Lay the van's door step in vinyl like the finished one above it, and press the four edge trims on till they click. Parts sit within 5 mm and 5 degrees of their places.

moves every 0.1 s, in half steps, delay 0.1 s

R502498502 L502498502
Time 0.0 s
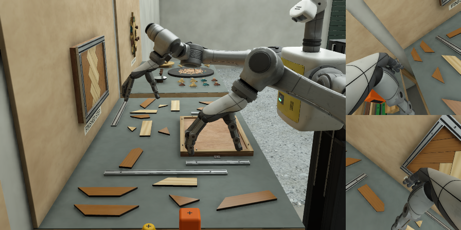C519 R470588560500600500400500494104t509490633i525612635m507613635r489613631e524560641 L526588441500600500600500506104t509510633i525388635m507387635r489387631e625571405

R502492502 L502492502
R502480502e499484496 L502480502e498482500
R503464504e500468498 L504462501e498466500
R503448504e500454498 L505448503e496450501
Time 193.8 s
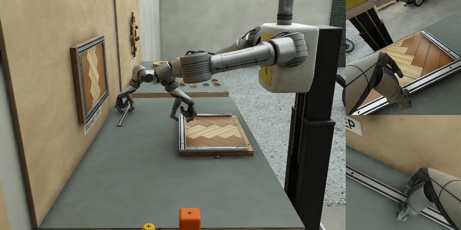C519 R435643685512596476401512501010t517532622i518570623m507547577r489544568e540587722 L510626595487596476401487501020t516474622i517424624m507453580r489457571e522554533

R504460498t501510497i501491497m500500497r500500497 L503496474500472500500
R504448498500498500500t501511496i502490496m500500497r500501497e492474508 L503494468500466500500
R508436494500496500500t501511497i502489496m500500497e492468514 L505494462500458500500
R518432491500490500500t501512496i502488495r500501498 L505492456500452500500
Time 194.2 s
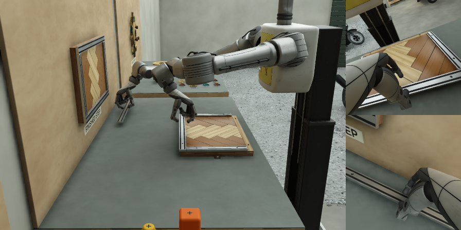C519 R435635685512596476401512501009t517533622i518570624m507547573r489544564e540583725 L510626590492596474403487480020t516474622i517424624m507453580r489457571e525554524

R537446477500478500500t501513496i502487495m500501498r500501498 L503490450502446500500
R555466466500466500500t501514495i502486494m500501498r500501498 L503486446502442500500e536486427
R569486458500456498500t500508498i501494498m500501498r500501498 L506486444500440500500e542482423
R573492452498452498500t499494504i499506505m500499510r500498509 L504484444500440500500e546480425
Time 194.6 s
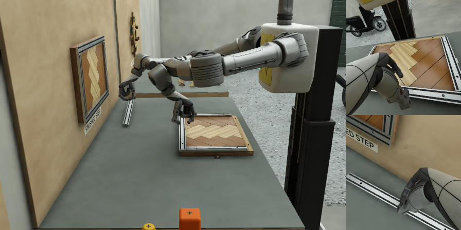C519 R443626680515597479402511483000t519545619i520558619m507548570r489546562e543580731 L511624580503596473418487444020t516474622i517424624m507453580r489457571e533551509

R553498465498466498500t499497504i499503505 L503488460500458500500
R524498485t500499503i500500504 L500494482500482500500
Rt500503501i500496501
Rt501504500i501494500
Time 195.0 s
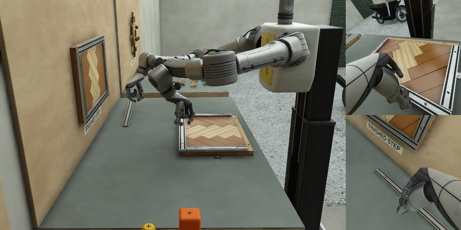C519 R452625674519596482407512465000t518543623i519561624m507546580r489543571e544580733 L512622573509596475435487426020t516474622i517424624m507453580r489457571e538549502

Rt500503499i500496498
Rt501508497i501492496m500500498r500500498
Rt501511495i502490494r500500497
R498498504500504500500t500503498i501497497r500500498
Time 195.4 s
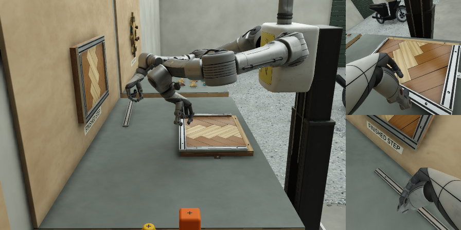C519 R452625674520596481407512465000t519546622i519557624m507547579r489543570e544580733 L512622573509596474434487426020t516474622i517424624m507453580r489457571e538549502

R490502510500508500500t498489500i499510500m500500501r500500501
R480508515500514500500t497480500i498519500m500500502r500500503
R471514519500520500500t497481501i497518501
R461520527500526502500
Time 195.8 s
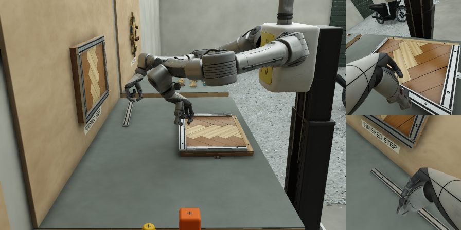C519 R448627677519596480405513472009t517533622i519571623m507547580r489543571e543581731 L512622573509596474434487426020t516474622i517424624m507453580r489457571e538549502

R453524531500530502500i499503500
R459534529502526502500
R471542519502520502500i500499500
R486540512
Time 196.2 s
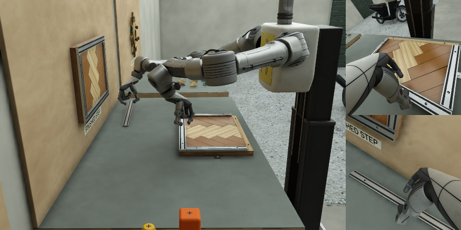C519 R439633682515596477401512489020t516525622i517577624m507547580r489543571e541583726 L512622573509596474434487426020t516474622i517424624m507453580r489457571e538549502

R498532504
R502516502
hold
hold
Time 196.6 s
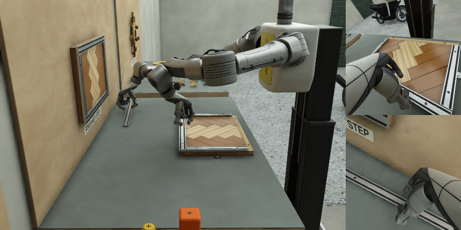C519 R438639683513596477401512492020t515525622i517576624m507547580r489543571e541585725 L512622573509596474434487426020t516474622i517424624m507453580r489457571e538549502

R504498498
hold
R502500500
R502510500498502500500
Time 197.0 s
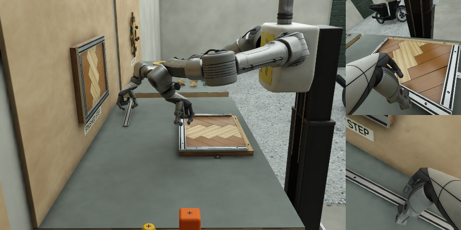C519 R438639683513596477401512492020t515525622i517576624m507547580r489543571e541585725 L512622573509596474434487426020t516474622i517424624m507453580r489457571e538549502

R502522498
R504524498
R504518498
R504508500
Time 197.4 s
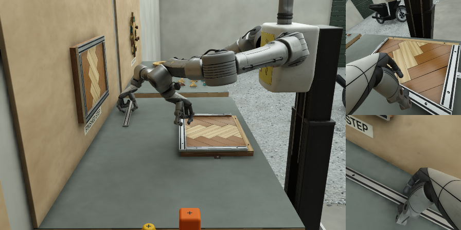C519 R438643683513596476401512493020t515525622i517576624m507547580r489543571e542587724 L512622573509596474434487426020t516474622i517424624m507453580r489457571e538549502

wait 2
R502498500
hold
Rt501504500i501496500
Rt501505500i501495500
Rt501505500i501495500
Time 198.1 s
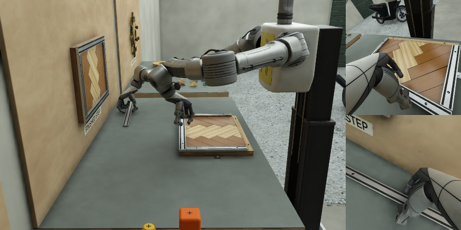C519 R438644683513596476401512493017t516527622i518574624m507547580r489543571e542588723 L512622573509596474434487426020t516474622i517424624m507453580r489457571e538549502

Rt501505500i500495500
Rt501505500i500495500
Rt500501500i500499500
Rt501506498i501495498m500500499r500500499
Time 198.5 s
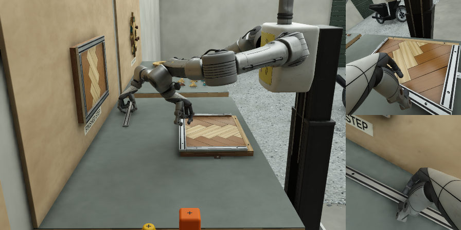C519 R438644683513596476401512493011t516531623i518570624m507547580r489543571e542588724 L512622573509596474434487426020t516474622i517424624m507453580r489457571e538549502

Rt500505498m500500497r500500497
R502498500t501507498i501494498 L502498498500498500500
R502494500t501507498i501493497m500500497r500500497 L502498494500494500500
R504488500t501508498m500500497r500501497 L502498488500488500500
R504480500t501509498i501492497m500500497 L504498482500482500500
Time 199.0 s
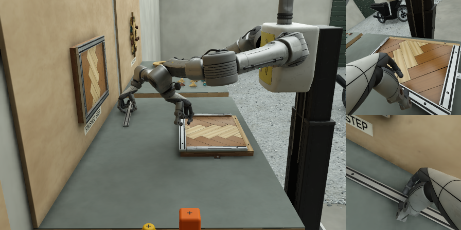C519 R438643683513596476401512493010t516531623i518569623m507547576r489544567e542587724 L512622572511596475437487423020t516474622i517424624m507453580r489457571e539549500

R502468500t501510497i501492497m500500497r500501497 L505496476500474500500
R502452498t501511497i502491497m500501497 L505496470500466500500
R506440496500496500500t501512496i502490496r500501498 L503494462500458500500
R514432490500492500500t501512496m500501498r500501498 L503490454500452500500
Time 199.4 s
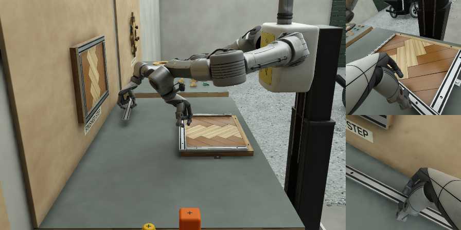C519 R438635683513596476401512492010t516531623i519569623m507548572r489545564e541584726 L513622566516596478457487411020t516474622i517424624m507453580r489457571e546547493

R530440483500482500500t501513496i501489496m500500498r500501498 L505486448500446500500
R551458469500470500500t501514495i501488495m500500498e505480524 L505484446500440502500e566470444
R565478460500460498500t501514495i502487495m500500498r500500498 L506484442500438502500e567466448
R573488454500454498500t501515495m500501498 L506484442502438500500e571464452
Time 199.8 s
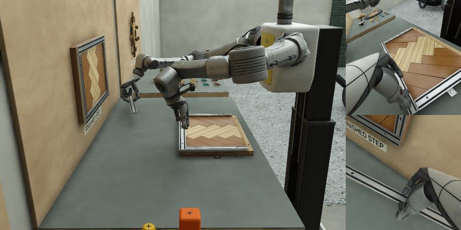C519 R447626677517596480404512474010t516531623i518569623m507548570r489546562e544580732 L514619555524596486497486401020t516474622i517424624m507453580r489457571e560541481

R575494452500450498500t501515495r500501498 L506486442502438500500e573470456
R575498452498450498500t501515494 L506488444500440500500e571472462
R573498452498450498500t501515494m500500499 L507490450500446500500
R575500450498452498500t501515494 L507492458500456500500
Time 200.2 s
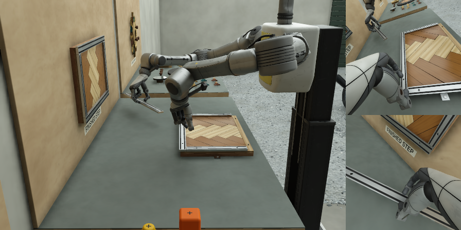C519 R463625668523596487419512443011t516531623i518569624m507549568r489547560e546580735 L515616544527596498538487408020t516474622i517424624m507453580r489457571e575534473

R577500450500452498500t501515494 L505496468500466500500
R577500452500452498500t501515495 L503498480500476500500
R577500452500450498500t501515495 L502498490500486502500
R577500452498450498500t501515495
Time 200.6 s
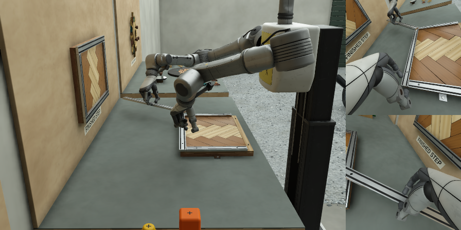C519 R479626658527596496443513419011t516532623i518569624m507549568r489547560e547581736 L515616539527596503555487417020t516474622i517424624m507453580r489457571e582532471

R577498450498450498500t501515494 L504498500
R577498450500452498500t501515494
R577498450500452498500t501515494
R577500450500450498500t501515495
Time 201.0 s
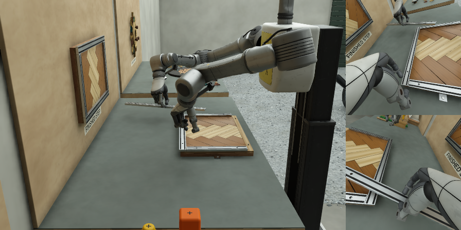C519 R494625649527596506474513404011t516532623i518569624m507549568r489547560e546582734 L516616539527596503555487418020t516474622i517424624m507453580r489457571e582532471

R577500450500450498500t501515495
R577498450500452498500t501515495
R579498450500452498500t501515494
R579498450500452500500t501515494
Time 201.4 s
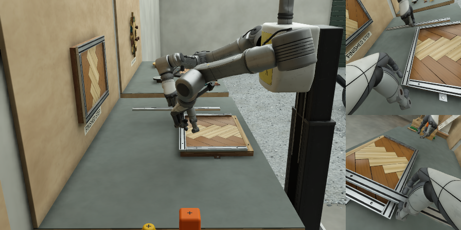C519 R510626639524596515508514401010t517532623i518569624m507549568r489547560e542583728 L516616539527596503555487417020t516474622i517424624m507453580r489457571e582532471

R579500452500450498500t501515494
R579498452500450498500t501514495
R579498452500452498500t501514495
R577498452500452500500t501514495
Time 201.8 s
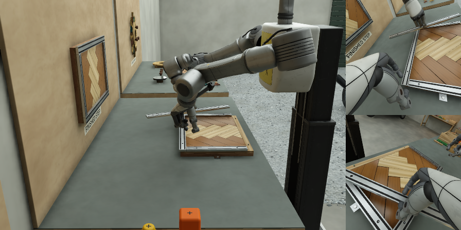C519 R526626630517596523542514410010t517532623i518569624m507549568r489547560e538585719 L516616539527596503555487417020t516474622i517424624m507453580r489457571e582532471

R579498452500452500500t501514495
R579498452500452498500t501514495
R579498454500452498500t501514495
R577498454500454500500t501514495
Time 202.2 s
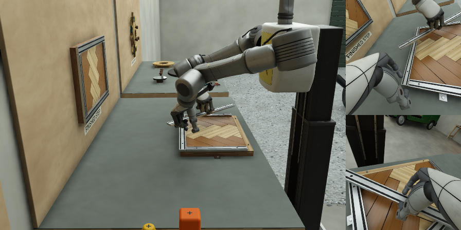C519 R542626620509596528570514430010t517532623i518569624m507549568r489547560e533586706 L516616539527596503555487417020t516474622i517424624m507453580r489457571e582532471

R579498454498454500500t501514495
R579498454500452498500t501514495
R579498454500452498500t501514495
R579498456500454500500t501514495
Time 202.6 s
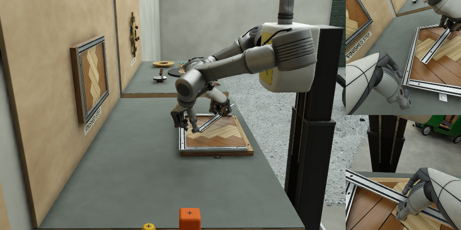C519 R557626611499596529590514458010t517532623i518569624m507549568r489547560e529587689 L516616539527596503555487417020t516474622i517424624m507453580r489457571e582532471

R579500456498454500500t501514495e487488408
R577504458498454500500t501514495e485470406
R567512462500460500500t501514495e492478412
R557518470500466500500t501514495
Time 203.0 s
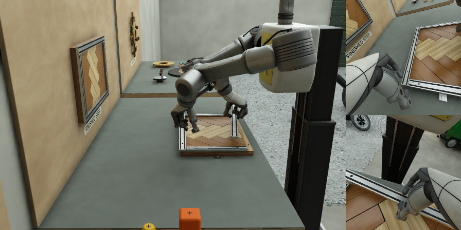C519 R572627602489596527598514489010t517532623i518569624m507549568r489547560e527583669 L516616539527596503555487417020t516474622i517424624m507453580r489457571e582532471

R541524479498476498500t501514495
R520526491t501514495
R506522500t501514495
R502510504500500500500t501514495
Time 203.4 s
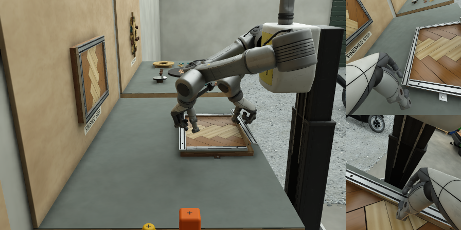C519 R577633599487596526599513499010t517532623i518569624m507549568r489547560e530586663 L516616539527596503555487417020t516474622i517424624m507453580r489457571e582532471

Rt501514495
R502498500t501514495
Rt501514495
Rt501514495i502486494
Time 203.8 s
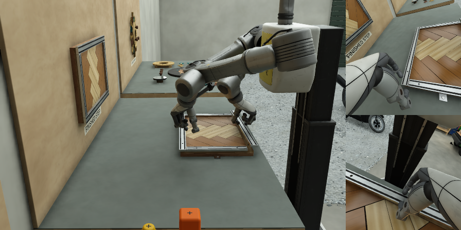C519 R577633599487596526599514500010t517532623i518569624m507549568r489547560e530586663 L516616539527596503555487417020t516474622i517424624m507453580r489457571e582532471

Rt501514495
R502498504t501514495 L502498506
R502500504t501514495
R502500504t501514495
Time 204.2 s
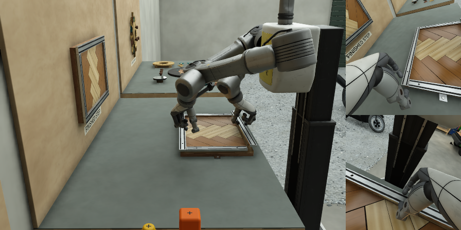C519 R577633599487596526599514499011t517532623i518569624m507549568r489547560e530586664 L516616540527596503555487417020t516474622i517424624m507453580r489457571e582532471

Rt501514495
Rt501514495
Rt501514495
R502502502500502500500t501514495
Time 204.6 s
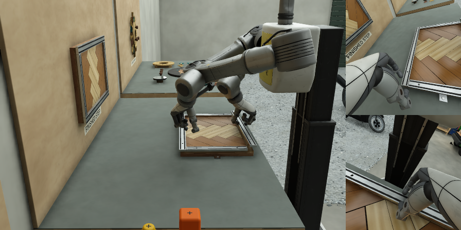C519 R577633599487596526599514499011t517532623i518569624m507549568r489547560e530586664 L516616540527596503555487417020t516474622i517424624m507453580r489457571e582532471

R500508502498504500500t501514495
R500510502498504498500t501514495
R500508502t501514495
R502504502500500500500t501514495
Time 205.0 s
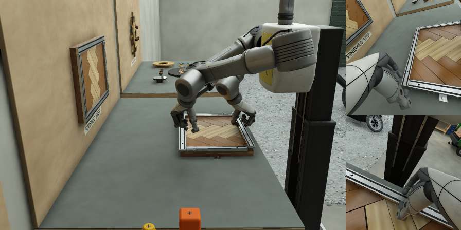C519 R577635599489596526599513497011t517532623i518569624m507549568r489547560e530588665 L516616540527596503555487417020t516474622i517424624m507453580r489457571e582532471

R502504502t501514495
R502504502t501514495
R500504502t501514495
R500504502t501514495
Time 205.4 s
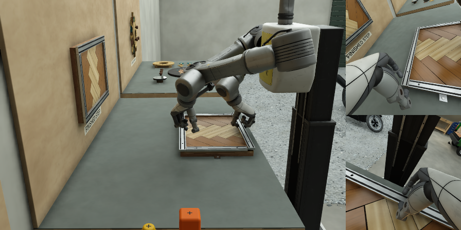C519 R577636599488596526599513497011t516531623i518568624m507549568r489547560e530588665 L516616540527596503555487417020t516474622i517424624m507453580r489457571e582532471

R502506502t501515494
Rt501515494i502487495
Rt501515494
Rt501516494
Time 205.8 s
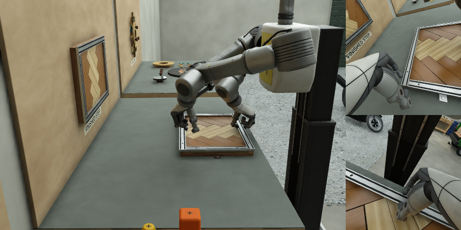C519 R577637599489596526599512497011t516531623i518568623m507549568r489547560e531589665 L516616540527596503555487417020t516474622i517424624m507453580r489457571e582532471

Rt501516494
Rt501512496i502491497 L502498504
Rt500504499i500497499 L502498510
Rt500499500i500501500 L502498518502502502500
L501498530504502506500
Rt500498500i500501500 L501500542506502510500
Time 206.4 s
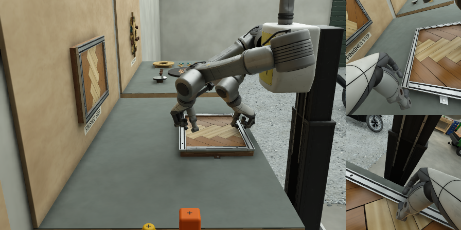C519 R577637599488596526599513497012t516531623i518569623m507549568r489547560e531589665 L515616543525597504555489417020t516474622i517424624m507453580r489457571e581533471

R502492502i500501500 L500504558506504514500
R502484502t499496500i499504500 L498510570508506516500
R500474502500502498500t499494499i499507500m500499504r500499503 L498516584512506518500e470530509
R500468502498506496500t499495499i499505500m500499506r500497506 L497520594513506520500
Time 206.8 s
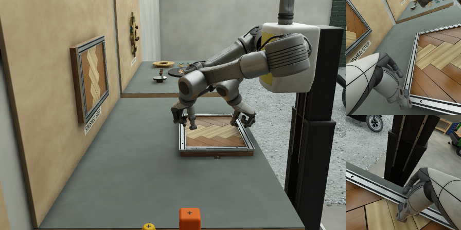C519 R577634599489596526599512497017t516527623i518573623m507548568r489547561e530587665 L514618556515598509552499415020t516474622i517424624m507453580r489457571e576537473

R500470500494516492500t500498499m500500506r500497507 L497526606515508522500
R498480500488524488500i500501500m500500507r500498507 L497530614517508524500
R496488500485532482500m500500506 L497528614519508527500
R494492502483536480500m500499505r500500503 L499524608519508525500
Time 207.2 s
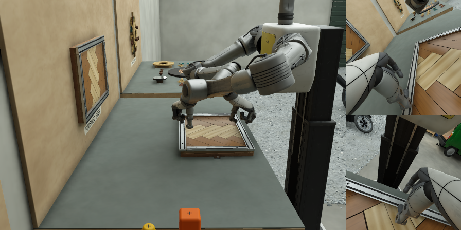C519 R577630598501598520598503481020t515525622i517576623m507547577r489543569e530590673 L511624579500598519546517413020t516474622i517424624m507453580r489457571e568554477

R496492502479542479500r500500502 L499518594515506520500
R498492502475546479500 L498510576514504516500
R498490502473544481500 L499504554510504512500
R498488502472542485500 L501502536508502510500
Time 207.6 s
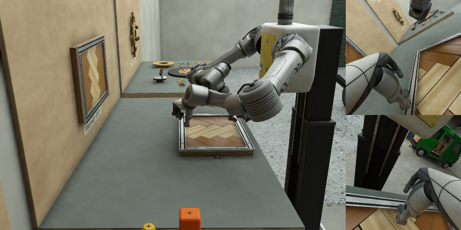C519 R576628598519598500587483453020t515525622i517576623m507547580r489543571e537599691 L510627595489595528539530413020t516474622i517424624m507453580r489457571e565572482

R498490502476536489500 L502500518
R500494502480528491500 L502500506502500502500
R502498502484520494500
R502498502490514496500
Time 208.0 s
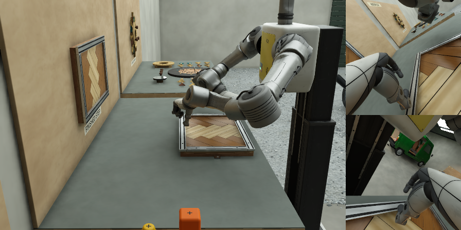C519 R576627597524595481573470439020t515525622i517576623m507547580r489543571e546607703 L510627597487595530538532413020t516474622i517424624m507453580r489457571e565575483

hold
R502498500498502500500
R502500500
hold
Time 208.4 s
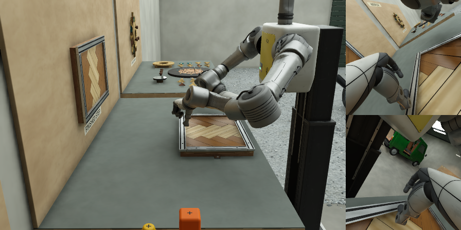C519 R576627597524595479571468437020t515525622i517576623m507547580r489543571e547608705 L510627597487595530538532414020t516474622i517424624m507453580r489457571e565575483

hold
Lt501491501i499489503m499500506r500500501
Lt505465503i501464504m498489534r500501517
Lt511439493i503443495m497442555r496473551
Lt512435480i511438480m498395531r493417551
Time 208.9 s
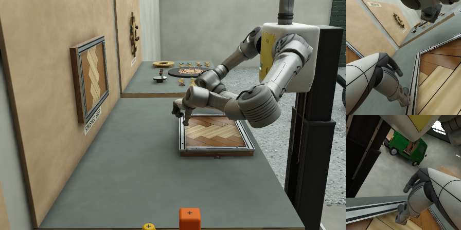C519 R576627597524595479571468437020t515525622i517576623m507547580r489543571e547608705 L510627597487595530538532413013t519454626i517399629m506450603r490458582e565575483

Li509463482m500395493r493394519
Li508485490r496419486
L502498502t502491491i504494494m501488491
Lt500500499i498507508m500506505
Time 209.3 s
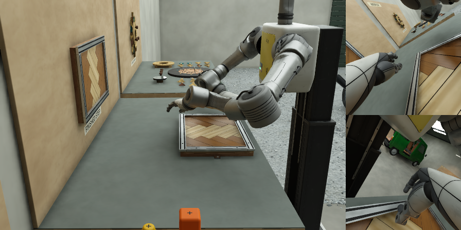C519 R576627597524595479571468437020t515525622i517576623m507547580r489543571e547608705 L510627597487595530538532413040t529399605i527350610m505337613r482352614e565575483

Lt498511500i491539525m499550522r500519512
Lt495530496i490576530m500595501r504576514
Lt493549485i495585515m502600461r507603478
Li500561501m503561450r507579449
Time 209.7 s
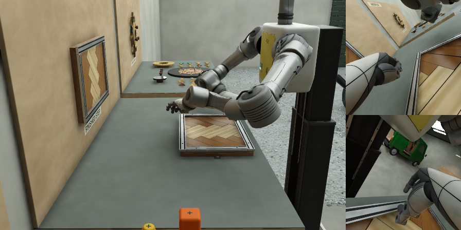C519 R576627597524595479571468437020t515525622i517576623m507547580r489543571e547608705 L510627597487595530538532413000t526418606i517400638m504416630r484401629e565575483

Lt498520483i502533496m502518467r504532450
Lt500505492m501503491
Lt500502498i500504499m500501494r500500492
Lt500502498m500500495
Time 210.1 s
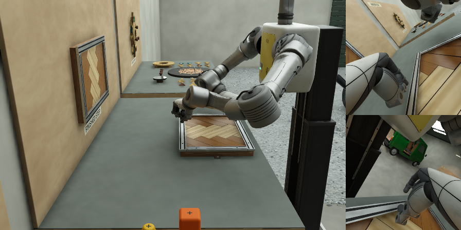C519 R576627597524595479571468437020t515525622i517576623m507547580r489543571e547608705 L510627597487595530538532414000t522451591i519447635m507454585r489457574e565575483

Rt501509502i500510503m499501506r500500501 Lm500499496
Rt505533503i501532506m498511533r500499517 Lt500501498
Rt510559494i503563492m497556555r497527551 Lt500500497
Rt512564481i510563480m498604532r493583551
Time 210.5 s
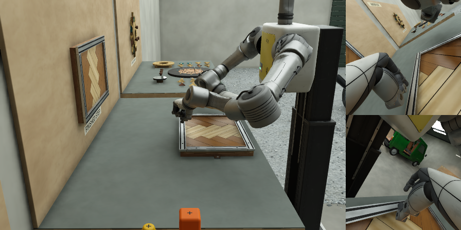C519 R576627597524595479571468437014t518544626i517598629m506550602r489541582e547608705 L510627597487595530538532413000t522453589i519448635m507453580r489457572e565575483

Rt510547477i509542478m500601498r493606518
Ri508517487r495581486
Rm501517488
Rt499498501i498489510m499500500r499511491
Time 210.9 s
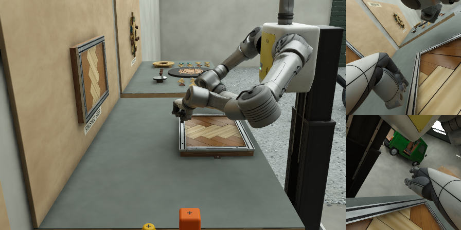C519 R576627597524595479571468437039t529601605i528654607m505659617r481648614e547608705 L510627597487595530538532413000t522453587i519448635m507453580r489457572e565575483

Rt498487500i491458528m499454520r501481512
Rt495469494i490425530m500405503r504423515
Rt494453484i495418516m502399463r508395479
Rt495461485i500437500m503438450r507420449
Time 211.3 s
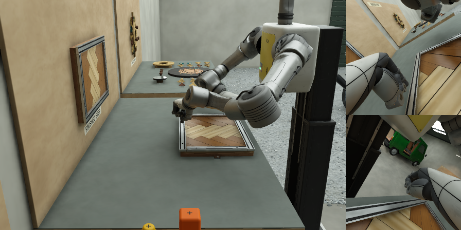C519 R576627597524595479571468437000t526582603i518599638m504585631r483599630e547608705 L510627597487595530538532413000t522453587i519448635m507453580r489457572e565575483

Rt498479486i501469496r504468449
Ri500492498m501497490r501496476
Rt499495498i500495499m500499494r500500492
Rt500496498m500500495
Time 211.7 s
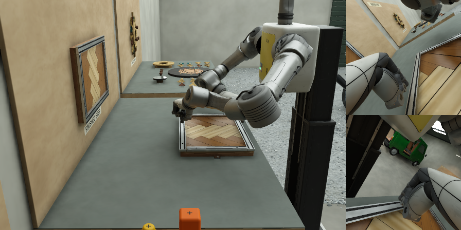C519 R576627597524595479571468437000t523551588i519555635m507547585r489543573e547608705 L510627597487595530538532413000t522453587i519448635m507453580r489457572e565575483

R504504502 L502502502
R504508502i500499500 L502508502
R502516502i500501500 L502516502
R502522502 L502522502
